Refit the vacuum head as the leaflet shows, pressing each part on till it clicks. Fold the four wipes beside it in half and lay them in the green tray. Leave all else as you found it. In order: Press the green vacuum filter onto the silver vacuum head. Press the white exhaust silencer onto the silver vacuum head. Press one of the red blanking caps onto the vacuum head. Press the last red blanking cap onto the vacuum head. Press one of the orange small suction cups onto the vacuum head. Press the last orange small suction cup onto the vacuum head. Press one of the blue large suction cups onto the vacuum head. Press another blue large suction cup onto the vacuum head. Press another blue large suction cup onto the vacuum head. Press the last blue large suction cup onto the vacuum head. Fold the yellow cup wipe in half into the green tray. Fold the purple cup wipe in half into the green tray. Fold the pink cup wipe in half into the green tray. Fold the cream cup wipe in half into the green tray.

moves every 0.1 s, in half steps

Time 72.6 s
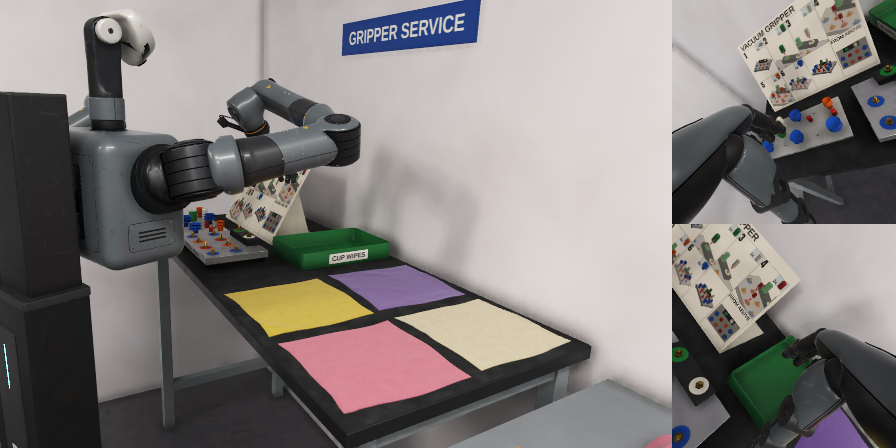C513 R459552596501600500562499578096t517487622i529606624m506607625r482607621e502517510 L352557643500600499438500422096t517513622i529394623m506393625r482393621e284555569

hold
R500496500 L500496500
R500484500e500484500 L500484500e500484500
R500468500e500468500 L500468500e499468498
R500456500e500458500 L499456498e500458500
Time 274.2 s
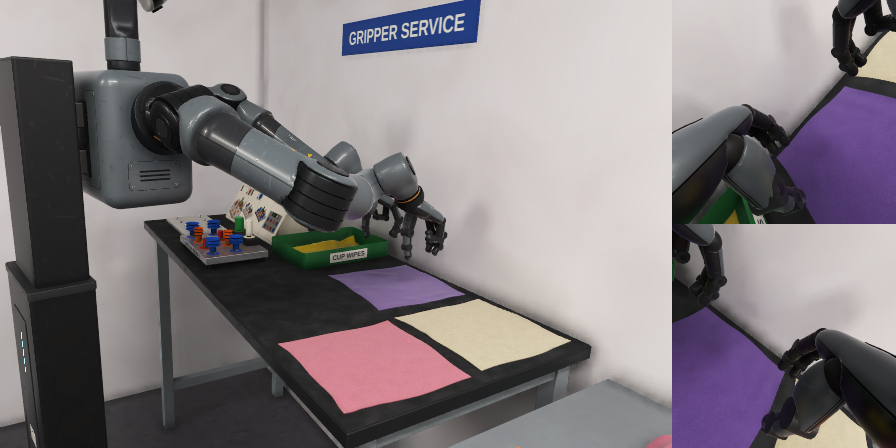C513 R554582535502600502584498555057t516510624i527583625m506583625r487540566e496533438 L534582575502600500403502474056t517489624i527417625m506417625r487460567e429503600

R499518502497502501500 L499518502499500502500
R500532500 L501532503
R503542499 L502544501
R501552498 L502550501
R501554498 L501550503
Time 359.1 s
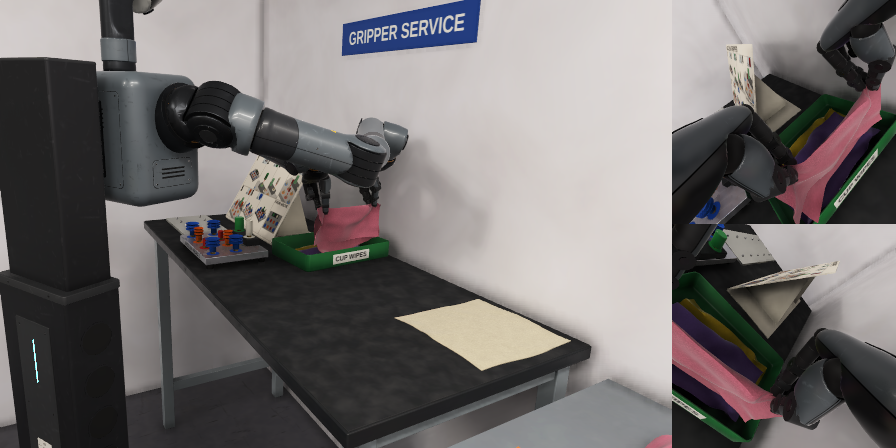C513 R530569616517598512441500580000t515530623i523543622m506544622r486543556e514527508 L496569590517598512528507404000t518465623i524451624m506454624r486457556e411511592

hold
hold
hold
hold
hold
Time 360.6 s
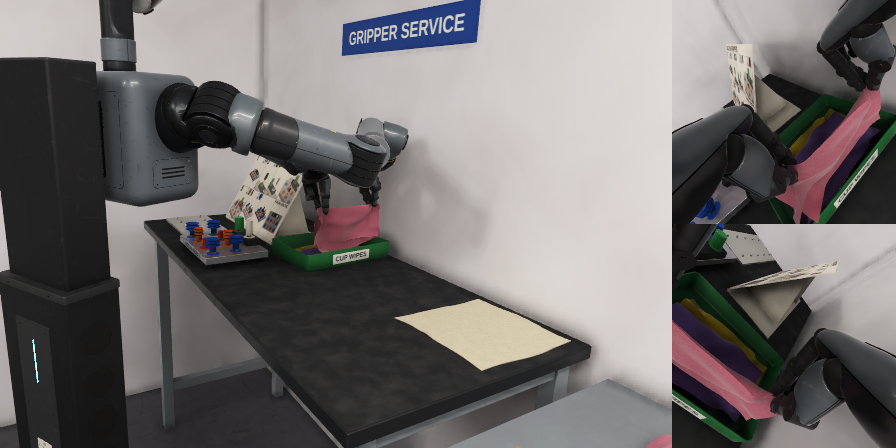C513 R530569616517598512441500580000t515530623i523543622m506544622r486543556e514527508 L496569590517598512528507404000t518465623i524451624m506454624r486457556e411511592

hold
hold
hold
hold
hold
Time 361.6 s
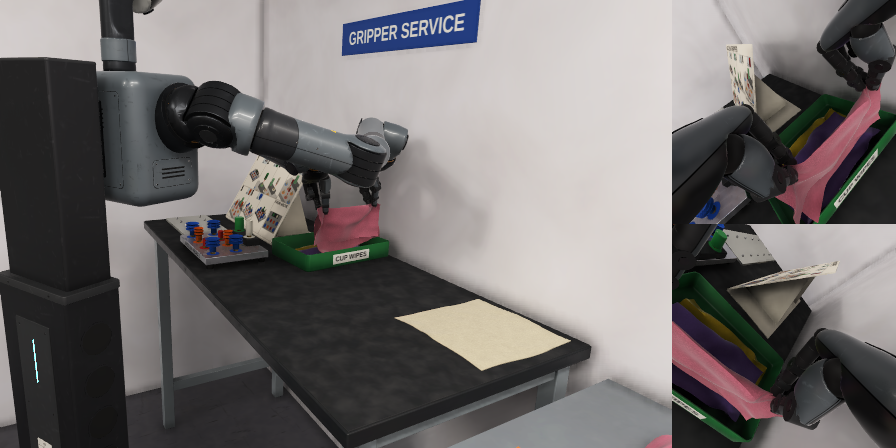C513 R530569616517598512441500580000t515530623i523543622m506544622r486543556e514527508 L496569590517598512528507404000t518465623i524451624m506454624r486457556e411511592

hold
hold
hold
hold
hold
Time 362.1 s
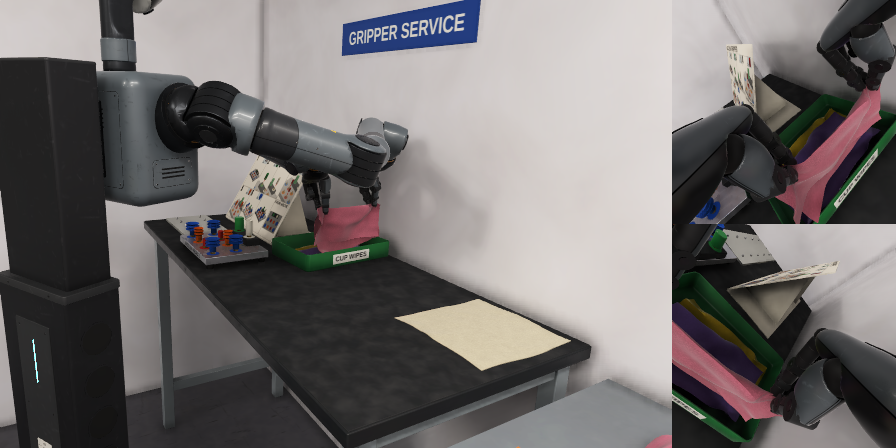C513 R530569616517598512441500580000t515530623i523543622m506544622r486543556e514527508 L496569590517598512528507404000t518465623i524451624m506454624r486457556e411511592

hold
hold
hold
hold
hold
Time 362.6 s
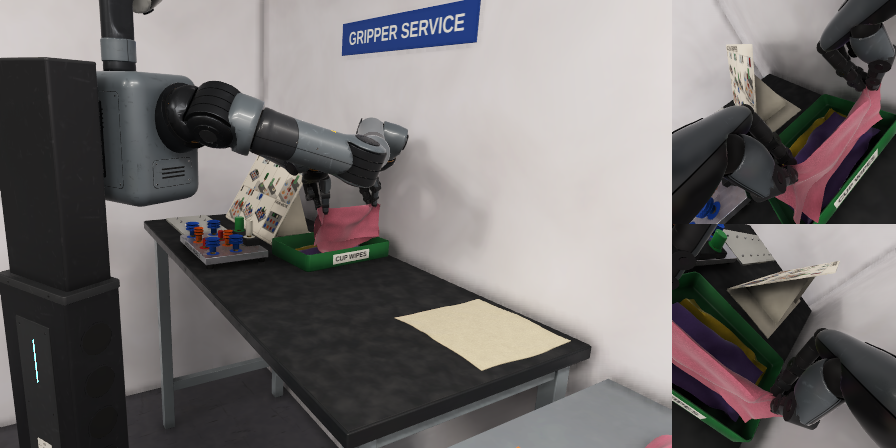C513 R530569616517598512441500580000t515530623i523543622m506544622r486543556e514527508 L496569590517598512528507404000t518465623i524451624m506454624r486457556e411511592

hold
hold
hold
hold
hold
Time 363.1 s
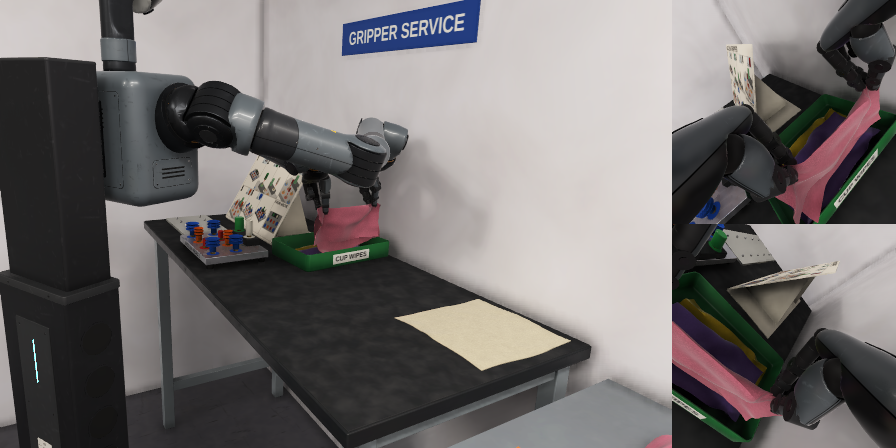C513 R530569616517598512441500580000t515530623i523543622m506544622r486543556e514527508 L496569590517598512528507404000t518465623i524451624m506454624r486457556e411511592

hold
hold
hold
hold
hold
hold
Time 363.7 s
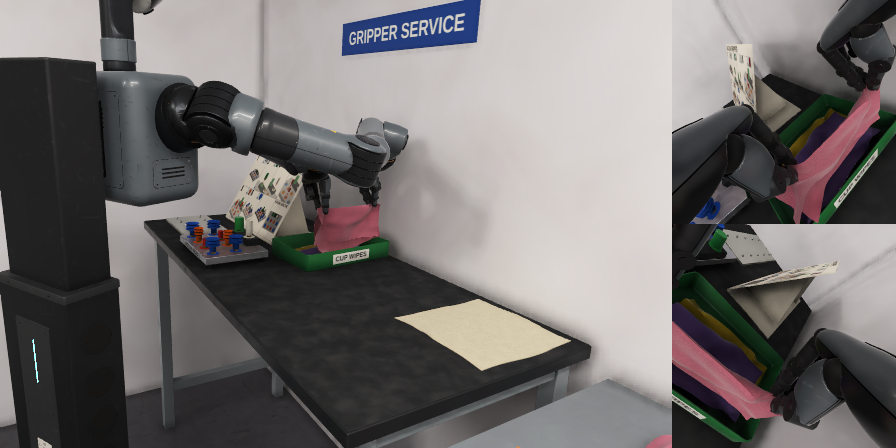C513 R530569616517598512441500580000t515530623i523543622m506544622r486543556e514527508 L496569590517598512528507404000t518465623i524451624m506454624r486457556e411511592

hold
hold
hold
hold
hold
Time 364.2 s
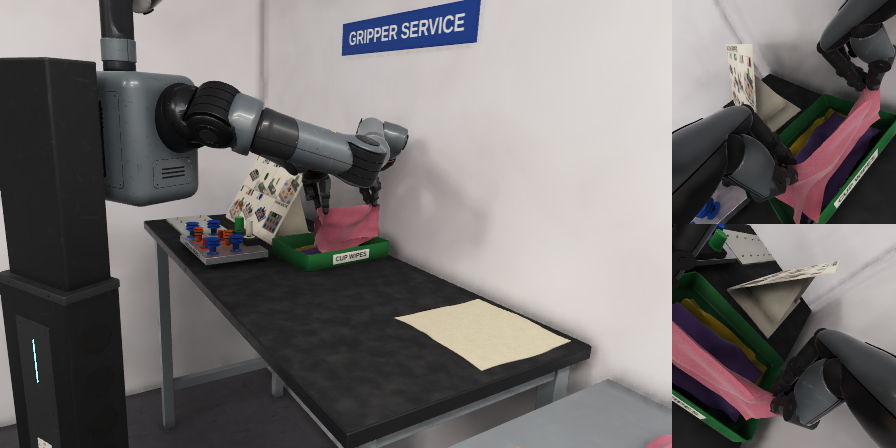C513 R530569616517598512441500580000t515530623i523543622m506544622r486543556e514527508 L496569590517598512528507404000t518465623i524451624m506454624r486457556e411511592

hold
hold
hold
hold
hold
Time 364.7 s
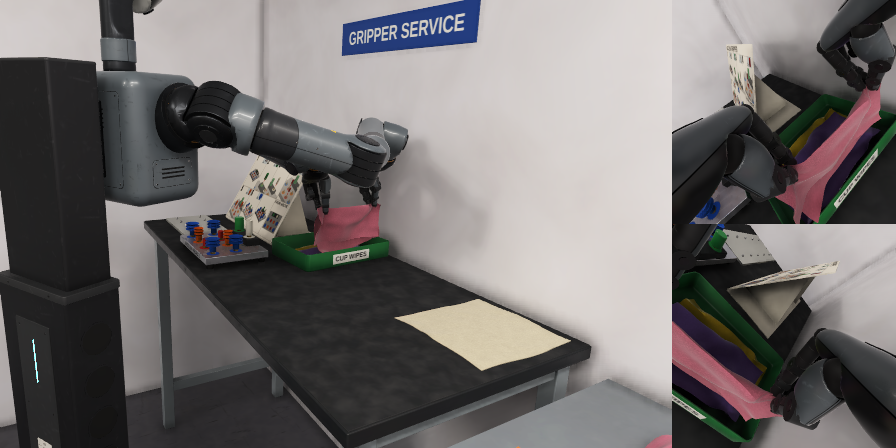C513 R530569616517598512441500580000t515530623i523543622m506544622r486543556e514527508 L496569590517598512528507404000t518465623i524451624m506454624r486457556e411511592

hold
hold
hold
hold
hold
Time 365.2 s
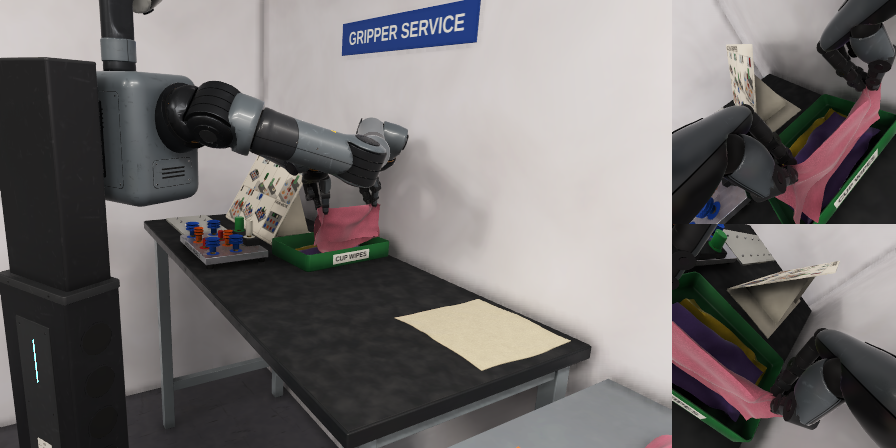C513 R530569616517598512441500580000t515530623i523543622m506544622r486543556e514527508 L496569590517598512528507404000t518465623i524451624m506454624r486457556e411511592

hold
hold
hold
hold
hold
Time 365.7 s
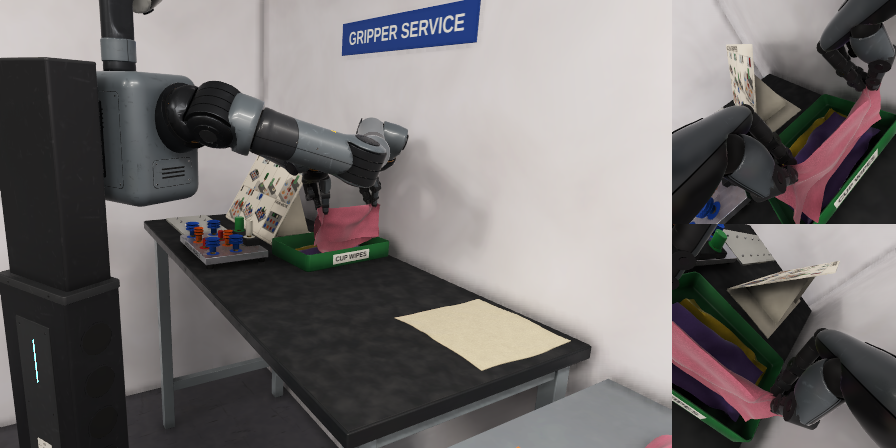C513 R530569616517598512441500580000t515530623i523543622m506544622r486543556e514527508 L496569590517598512528507404000t518465623i524451624m506454624r486457556e411511592

hold
hold
hold
hold
hold
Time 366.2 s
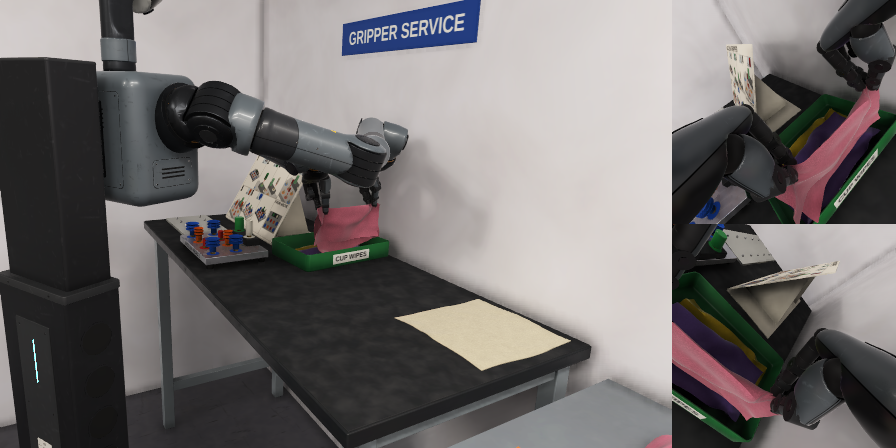C513 R530569616517598512441500580000t515530623i523543622m506544622r486543556e514527508 L496569590517598512528507404000t518465623i524451624m506454624r486457556e411511592

hold
hold
R497500502 L497500502
R495502506 L495502506
R490504513 L490504513
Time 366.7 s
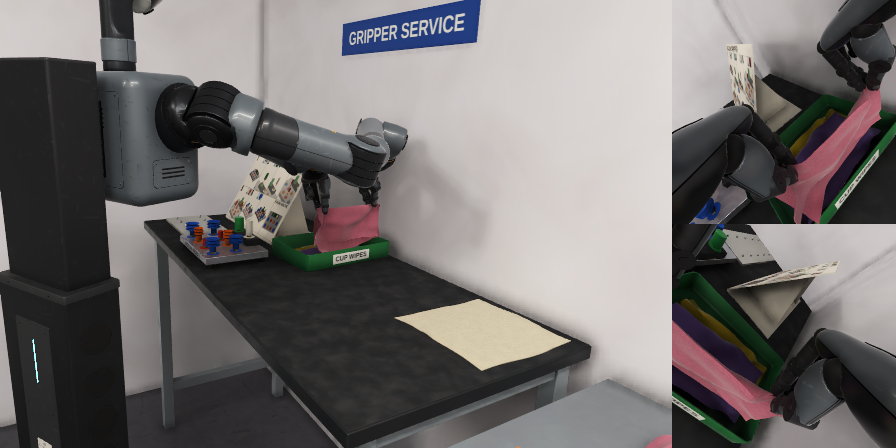C513 R530570616517598512441500580000t515530623i523543622m506544622r486543556e513527508 L495569591517598512528507404000t518465623i524451624m506454624r486457556e410511593

R485504519 L485506517
R483504521 L485506519
R483504521 L483506521
R483508521 L483506518
R486510518 L485510517
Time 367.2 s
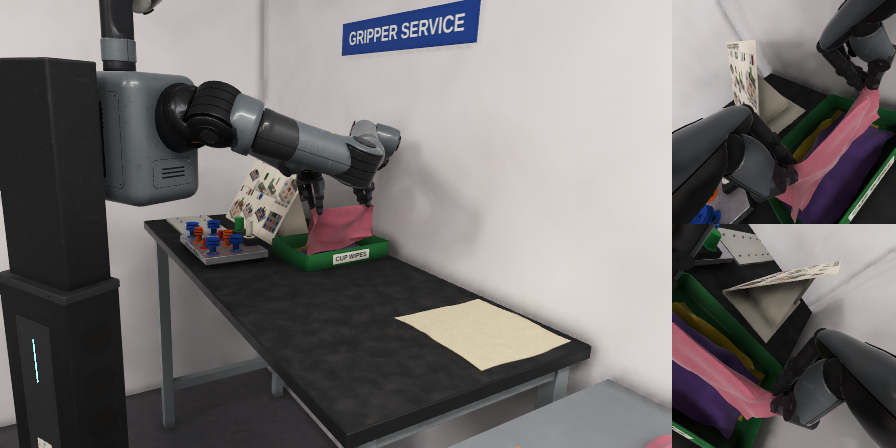C513 R525571622517598512441501580000t515530623i523543622m506544622r486543556e512528513 L491571596517598512528507404000t518465623i524451624m506454624r486457556e406512597

R488514517 L488514514
R490518513 L490518513
R492522509 L493522510
R493524508 L495524509
R495524509 L493524508
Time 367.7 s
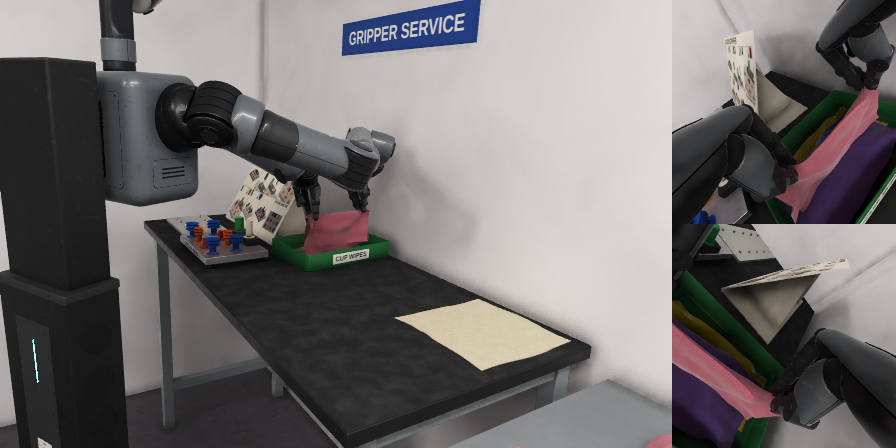C513 R523577625517598512441501580000t515530623i523543622m506544622r486543556e510531516 L489576599517598512528507404000t518465623i524451624m506454624r486457556e404515599

R493526510 L492524509
R490524510 L491524512e494504505
R490522510 L490524513e492504506
R490522513 L490522513e490506507
R488522514 L490522513
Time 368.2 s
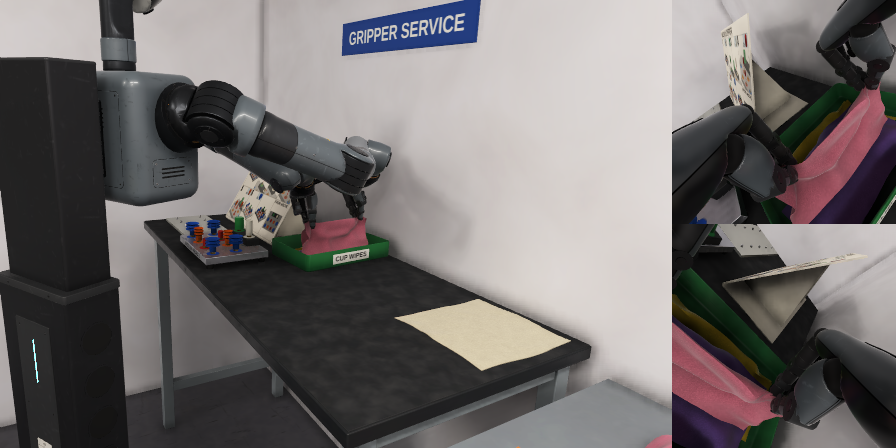C513 R521583628517598512440501580000t515530623i523543622m506544622r486543556e508533519 L486583602517598512528507404000t518465623i524451624m506454624r486457556e402517601

R489520516 L489520516
R488518517 L489518516
R489518516 L487518515
R487518515 L487518515
R487518515 L487520515
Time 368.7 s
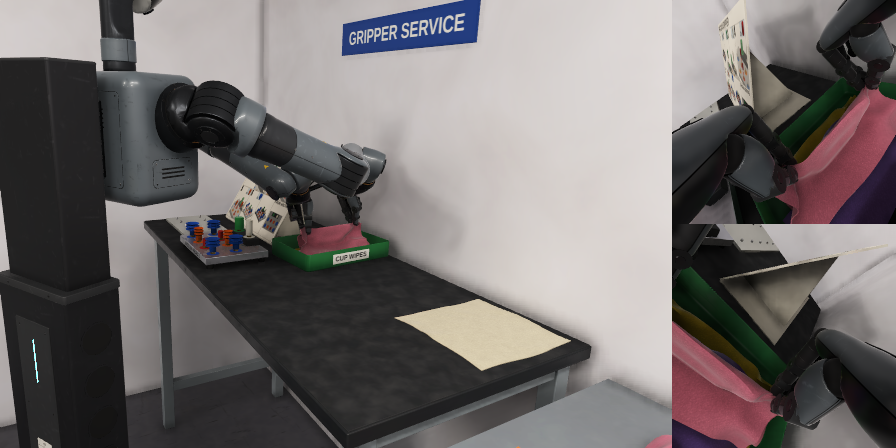C513 R518589632517598512440501580000t515530623i523543622m506544622r486543556e505535523 L483588606517598512528507404000t518465623i524451624m506454624r486457556e399519603

R487518515 L488518514
R489520516 L487518515
R488518517 L488520517
R487518515 L488520517
R487518515 L488518517
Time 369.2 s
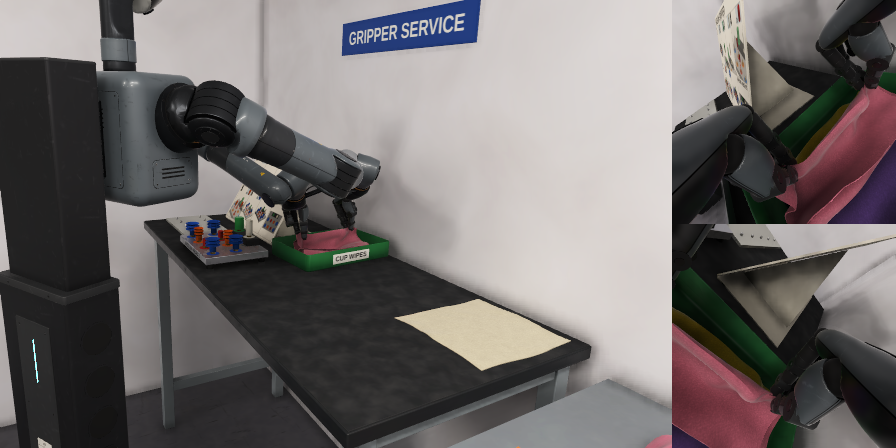C513 R514594637517598512440501580000t515530623i523543622m506544622r486543556e502537528 L480594611517598512528507404000t518465623i524451624m506454624r486457556e396521605

R488518514 L488518514e492500506
R488518514 L490518513
R493514510 L493512510
R495508506 L493506508
hold
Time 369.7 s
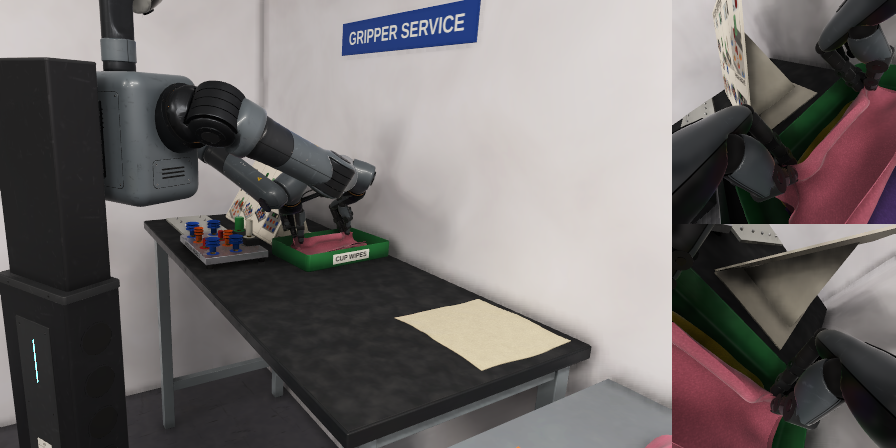C513 R512598640517598512440501580000t515530623i523543622m506544622r486543556e499538532 L478598614517598512528507404000t518465623i524451624m506454624r486457556e394522606

hold
L500500500
hold
hold
hold
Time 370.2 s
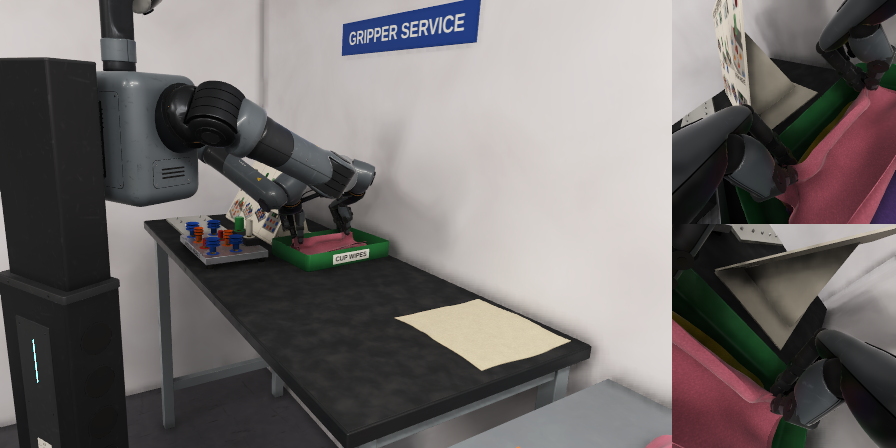C513 R512598640517598512440501580000t515530623i523543622m506544622r486543556e499538532 L478598614517598512528507404000t518465623i524451624m506454624r486457556e394522606

hold
hold
hold
hold
hold
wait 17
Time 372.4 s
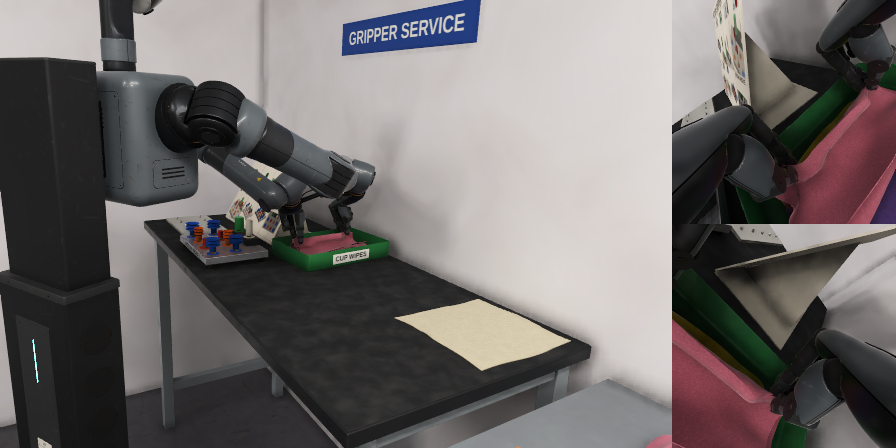C513 R512598640517598512440501580000t515530623i523543622m506544622r486543556e499538532 L478598614517598512528507404000t518465623i524451624m506454624r486457556e394522606

hold
hold
hold
hold
hold
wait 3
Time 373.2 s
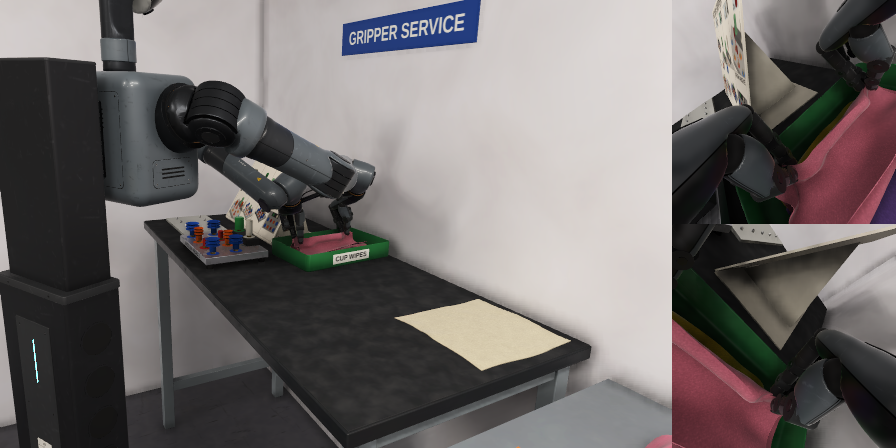C513 R512598640517598512440501580000t515530623i523543622m506544622r486543556e499538532 L478598614517598512528507404000t518465623i524451624m506454624r486457556e394522606

hold
hold
hold
hold
hold
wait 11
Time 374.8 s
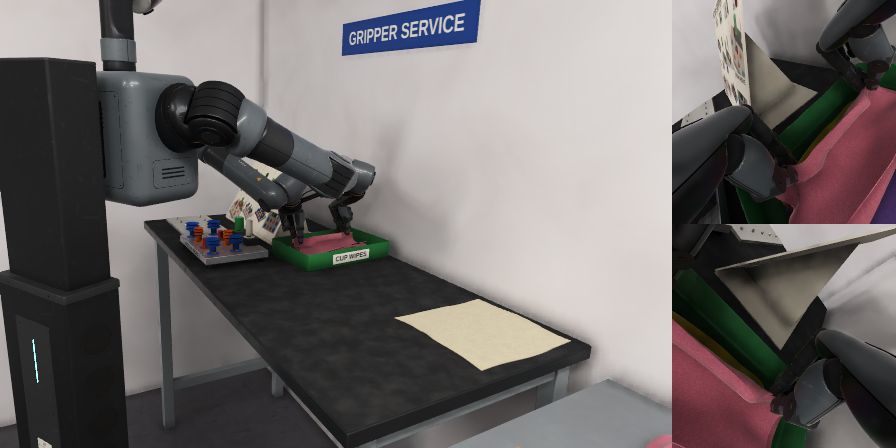C513 R512598640517598512440501580000t515530623i523543622m506544622r486543556e499538532 L478598614517598512528507404000t518465623i524451624m506454624r486457556e394522606

hold
hold
hold
hold
hold
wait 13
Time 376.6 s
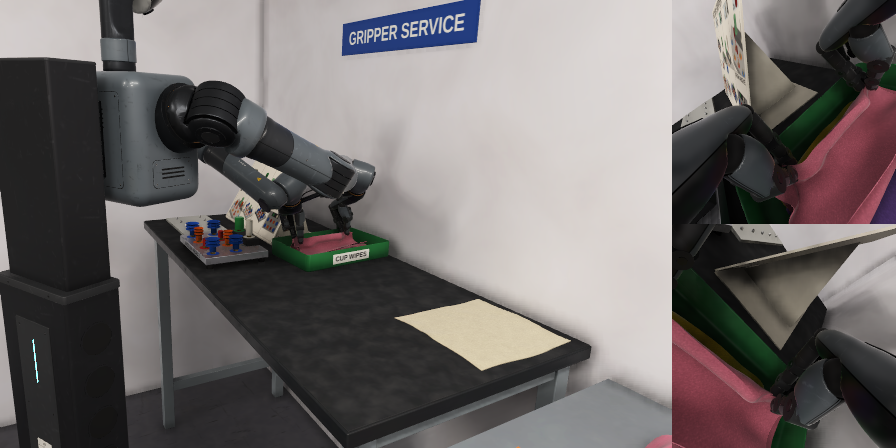C513 R512598640517598512440501580000t515530623i523543622m506544622r486543556e499538532 L478598614517598512528507404000t518465623i524451624m506454624r486457556e394522606

hold
hold
hold
hold
hold
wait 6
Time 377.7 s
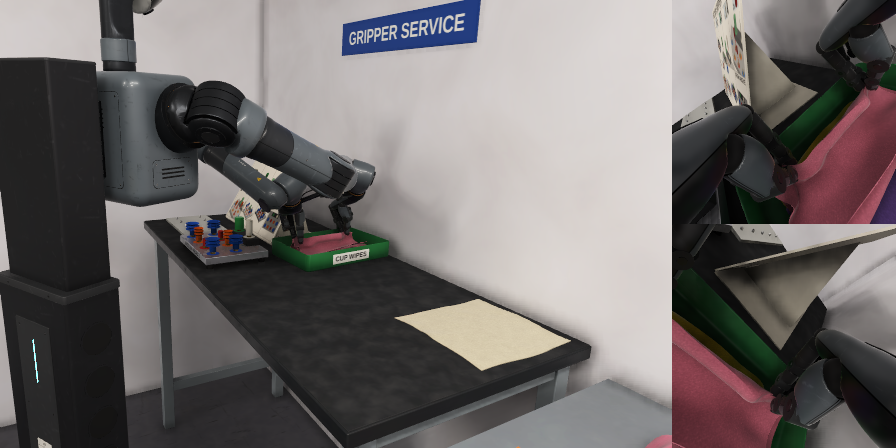C513 R512598640517598512440501580000t515530623i523543622m506544622r486543556e499538532 L478598614517598512528507404000t518465623i524451624m506454624r486457556e394522606

hold
hold
hold
hold
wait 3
R502500499t506534486i499487493 L500500497t503469486
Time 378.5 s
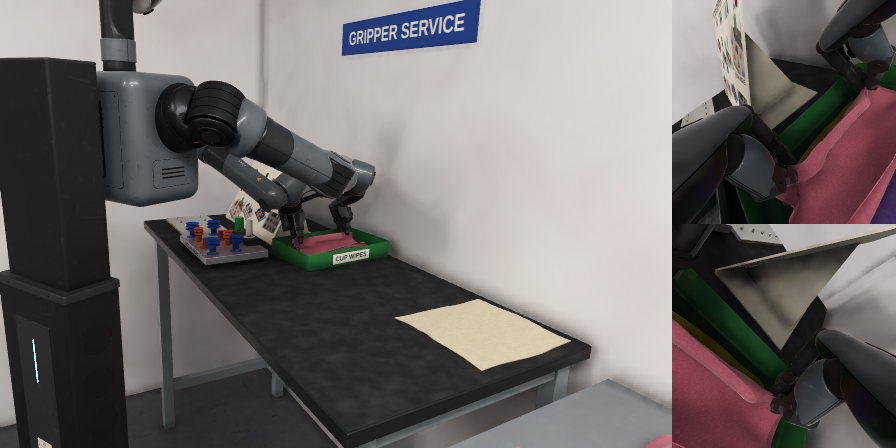C513 R512598640517598512440501580000t515530623i523543622m506544622r486543556e499538532 L478598614517598512528507404000t518465623i524451624m506454624r486457556e394522606

Rt505525491i500497498m500498497r500499502 Lt501479492i499509496m500505496r500501502
R503498498t503507498i501514502m500515502r500499505 Lt499498499i501490501m500487500r500501505
R505498496t502492501i502526502m500522502r500497508 L500498497t499512501i502480501m500476501r500502509
R505496496t502488501m500525502r500498508 L499496496t498516501i502480500m500477501r500501508
R505496496i502518500r500499506 L499494496i502484500m500483501
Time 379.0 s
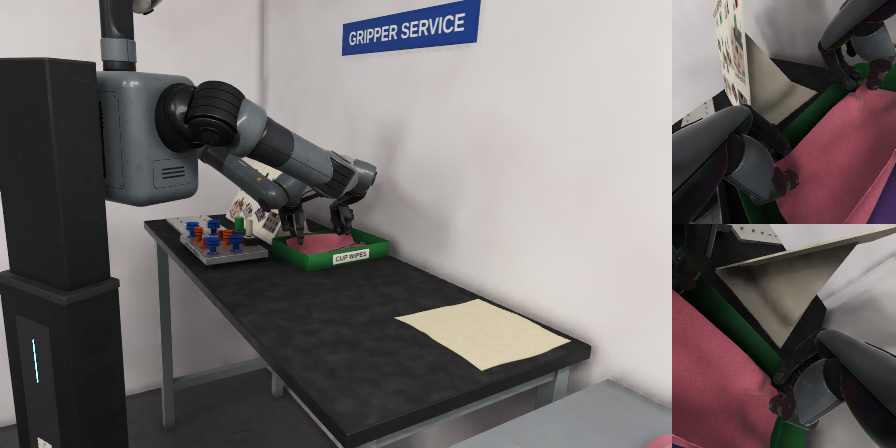C513 R513598640517598512440501580022t517527623i525565625m506565624r487540564e499538531 L478597613517598512528507404022t517472623i525435625m506434624r487459564e394522606

R504492495i501507500m500508501 L500494497t500506500m500494500r500500502
R502490496t500498500 L502492499
R502488499 L502488499i500500499
R502484499m500499500 L499484498
R500482500 L499482498
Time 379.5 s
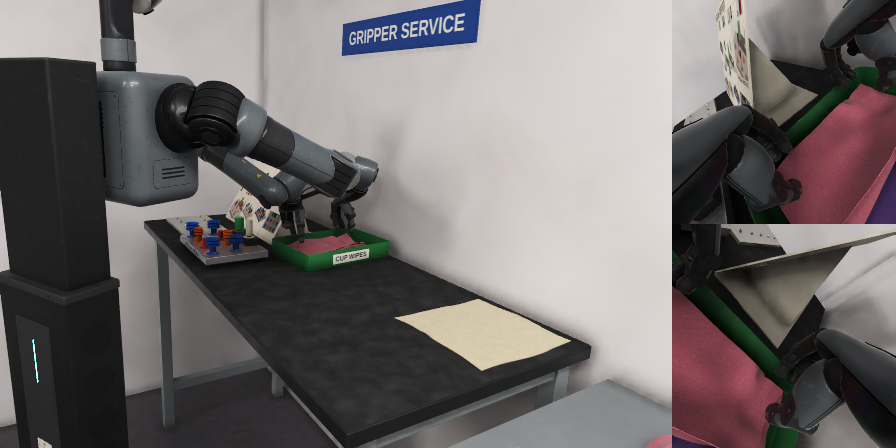C513 R514595639517598512440501580035t517521624i526573625m506573625r487540567e501537530 L478595613517598512528507404034t517479623i526428624m506428624r487459566e394521607

R499478498t500501500 L500478500
R499466498 L500468500
R502456496 L500456500
R504456492501504502500e517482487 L497456500500504500500e493472510
R508464484500510503500 L494466499500510503500
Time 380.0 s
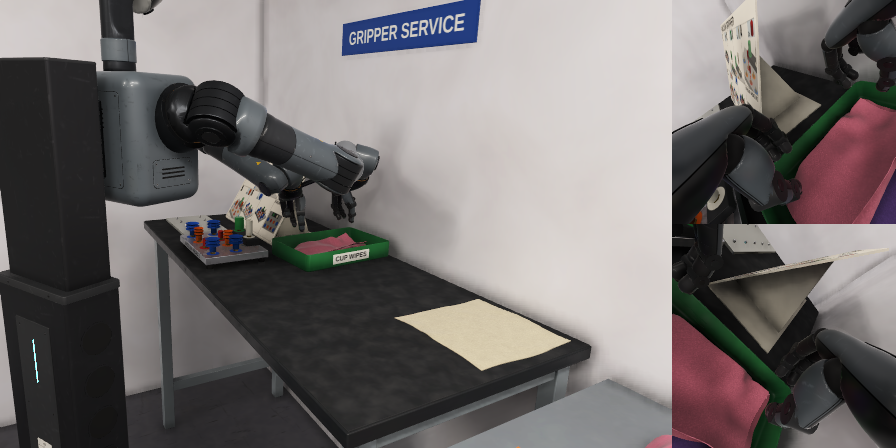C513 R514586638517598512441500581034t517522624i526573625m506572625r487540567e503534528 L478586613517598512527507404034t517479623i526428624m506428624r487459566e393516609

R509478476499516506500 L496476498499516506500
R512488470498522507500 L496486498499520506500
R514494466498524507500 L496492501499522506500
R513496465498524507500 L494496502499522506500
R512498463498524507500 L496496501499522506500
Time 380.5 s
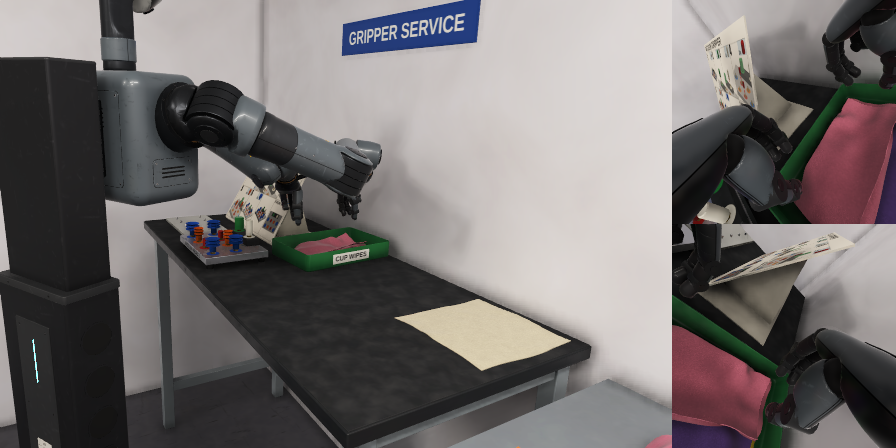C513 R517582630514599508458498591034t517522624i526573625m506572625r487540567e508534517 L476582613514599508508507401034t517479623i526428624m506428624r487459566e389512612

R511496461498524507500 L497496500498524507500
R511496461500524507500 L497496502498524507500e487482510
R511496461500524507500 L498496501499522506500
R510496460498524507500 L500494503499522506500
R510494460498524507500 L501494502499522506500
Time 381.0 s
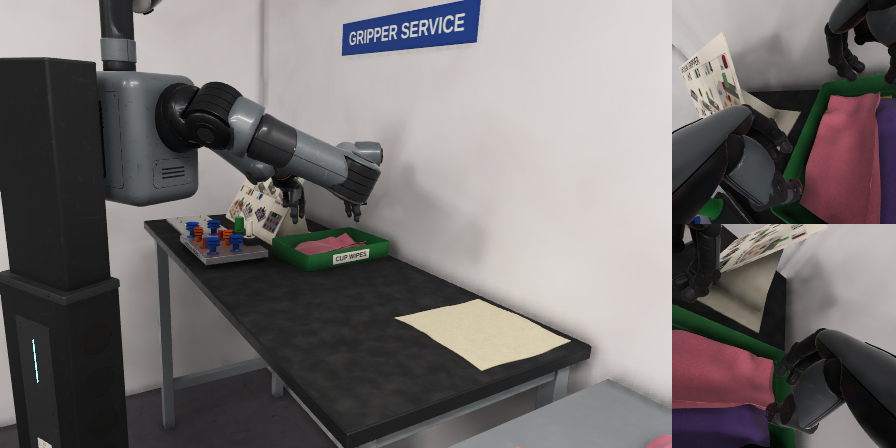C513 R520581619509599505481497598034t517522624i526573625m506572625r487540567e511535505 L476581613509599505486506401034t517479623i526428624m506428624r487459566e385508615

R508496461498522507500 L502496503499522506500
R505496461498522507500 L502496503496524505500
R505498461498524507500 L505496504498524507500
R502498460498524507500 L505494504499522506500
R501496462498524507500 L507494502499522506500e497484502
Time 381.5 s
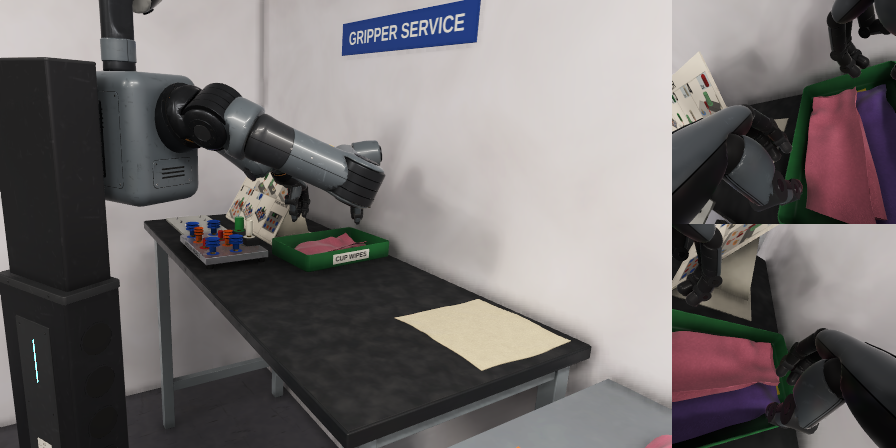C513 R521580608503600502503498600034t517522624i526573625m506572625r487540567e512535494 L477580614504600502465503406034t517479623i526428624m506428624r487459566e382506616

R500496464499522506500 L507496502498520504500
R502498473498516504500 L504498502500514503500
R501500484498510504500 L501498502500508503500
R501498494 L501498502498504501500
hold
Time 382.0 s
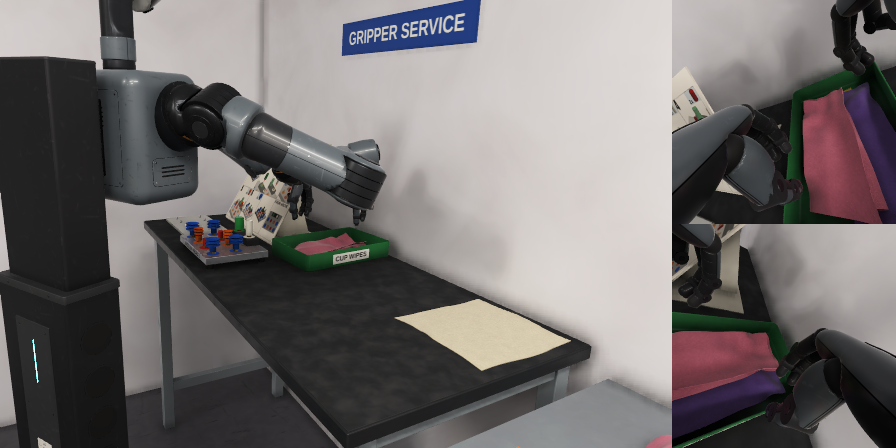C513 R521579602500600502517499599034t517522624i526573625m506572625r487540567e512534488 L478579614500600501454501411034t517479623i526428624m506428624r487459566e382503616

L500500500
hold
B499500500
B491500500
B476500500
B461500500
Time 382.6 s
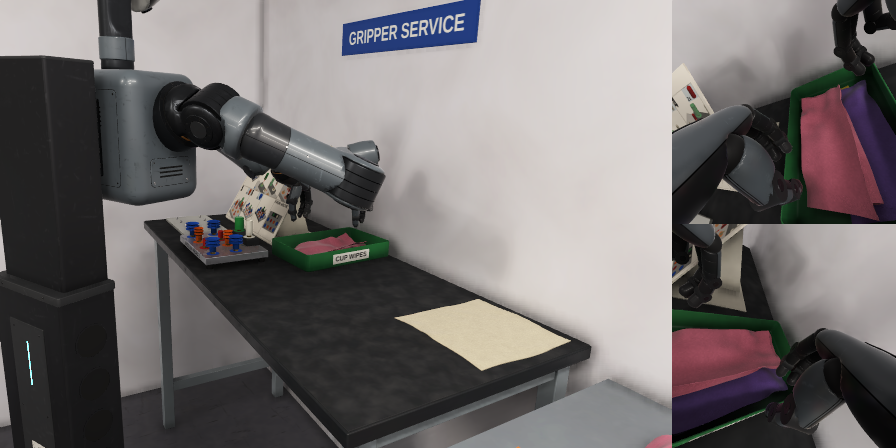C513 R520580600499600501516500599034t517522624i526573625m506572625r487540567e510534484 L476580612500600500454500411034t517479623i526428624m506428624r487459566e379504612

B452500500
B449500499
B452500499
B462500499
B478500500
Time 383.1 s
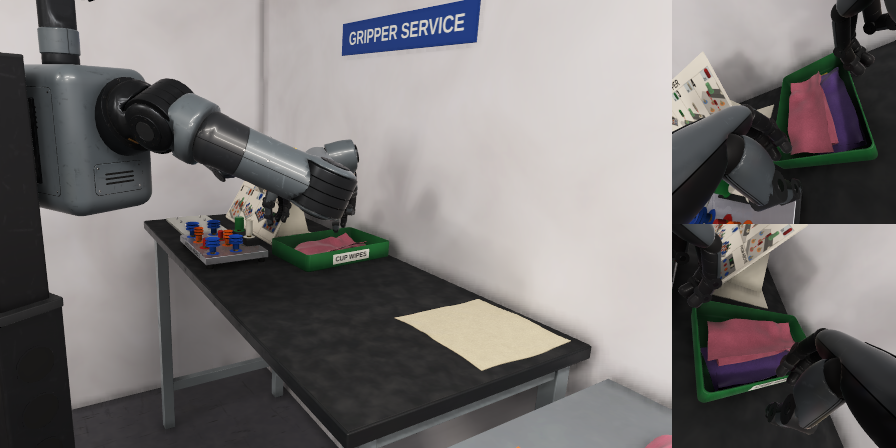C513 R506578575500600502517498599034t517522624i526573625m506572625r487540567e497534462 L462578587501600502454502411034t517479623i526428624m506428624r487459566e367504591

B493500499
B501500492
B501500481
R499498496 L500498497 B500500468
R500496490 L501496492 B500500457
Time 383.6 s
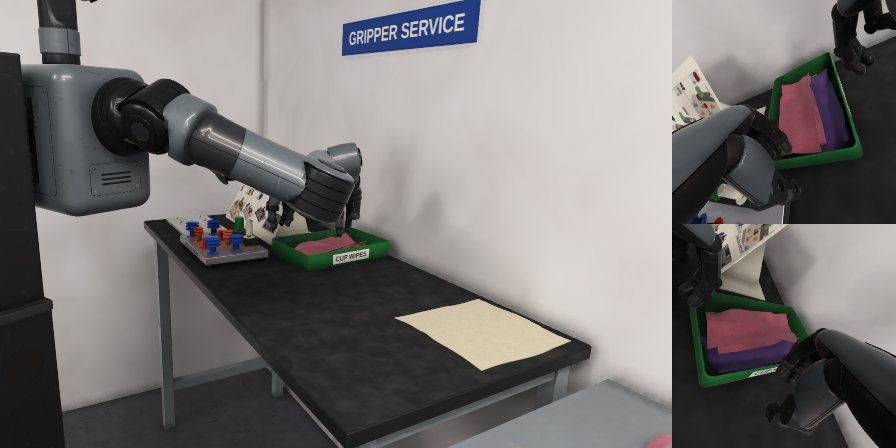C513 R510579569500600501521499598034t517522624i526573625m506572625r487540567e495534454 L468579583501600500450501414034t517479623i526428624m506428624r487459566e372504590

B500500447
L503500497 B500500440
R503502500 B500500434
L500500500500502500500 B500500429
B500500424
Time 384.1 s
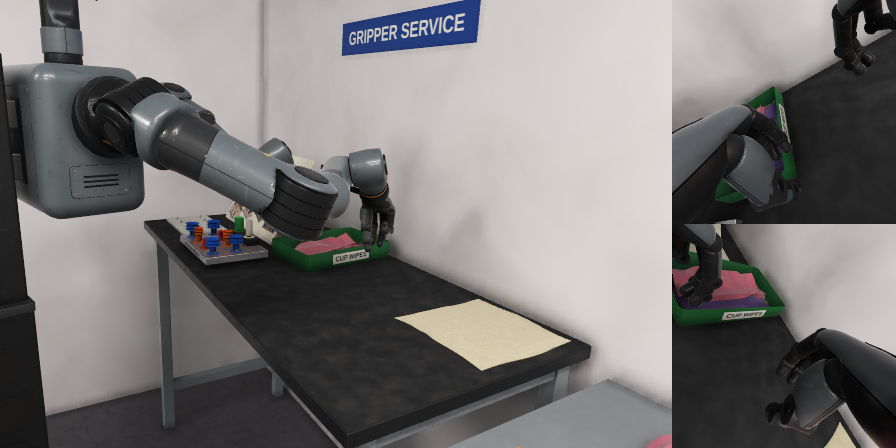C513 R528579534500600501543499590034t517522624i526573625m506572625r487540567e487534426 L490579558501600500431501428034t517479623i526428624m506428624r487459566e398504586

B500500421
L499500497 B500500419
B500500420
B500500422
B500500426
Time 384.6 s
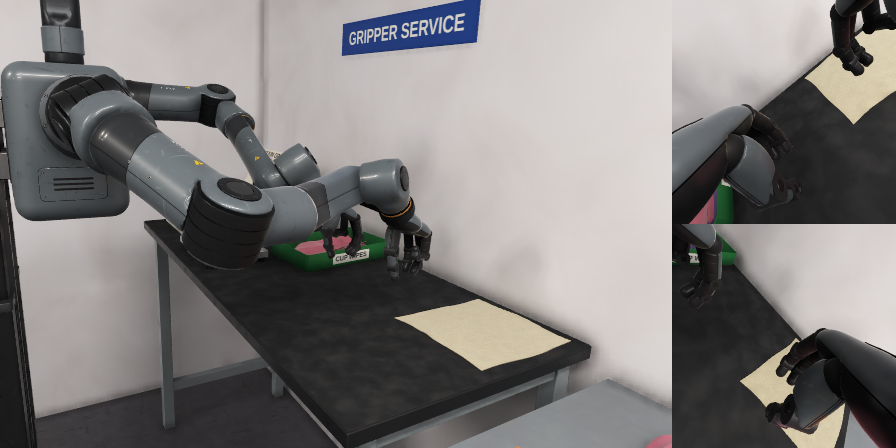C513 R538579485500600501568499574034t517522624i526573625m506572625r487540567e467534395 L508579519501600500413501451034t517479623i526428624m506428624r487459566e429504574

B500500430
B500500437
B500500445
B500500454
R499500504 L499500504 B500500463
